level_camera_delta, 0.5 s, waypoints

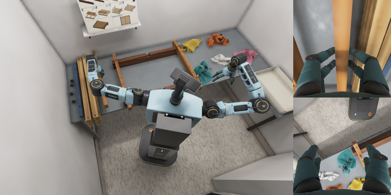R 585 929 653, 0 100 0, -98 0 18, 112, tips 19 -66 131, 19 66 131, -19 66 131, -19 -66 131. L -411 1126 821, 0 100 0, -95 0 -32, 23, tips 19 19 130, 19 -20 131, -19 -20 131, -19 20 130. Base. Camera 1245, 2 88 47, 100 -2 0

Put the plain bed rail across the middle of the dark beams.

R500500500500500500500i500500500 L671386530499500499485t500476489i500536480m500536479r500464480 B500500500
